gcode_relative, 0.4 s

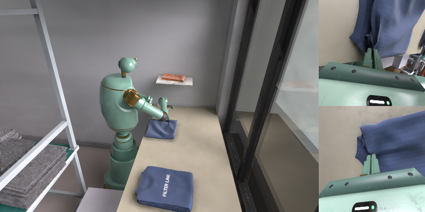R 475 -45 844, 24 -18 -95, -53 -85 2, 2. L 326 46 833, -7 -62 -78, -46 -67 58, 5. Base. Camera -289 -1525 1877, 36 81 -47, 91 -40 1

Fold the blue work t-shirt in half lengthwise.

T1 G91 G1 X0.0 Y0.0 Z0.0 A0.0 B0.0 C0.0 S0.2
T2 G91 G1 X-0.7 Y-0.3 Z0.9 A-2.5 B1.0 C-1.3 S2.3
